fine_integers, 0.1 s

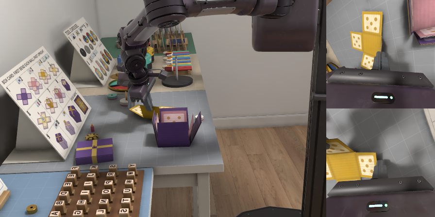R 578 37 35, 7 28 -96, 99 -14 3, 0. L 478 114 67, -6 -39 -92, 11 91 -39, 0. Base. Camera 43 1320 568, 28 -88 -37, -96 -28 -6
57761,3664,3498,-22251,-19424,-3597,0,47805,11386,6727,-1919,-30386,6180,36,0,0,0

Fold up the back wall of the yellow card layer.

57023,3933,4604,-22187,-19416,-3559,0,47987,11355,6138,-1903,-30478,6292,0,-1,-9,-3
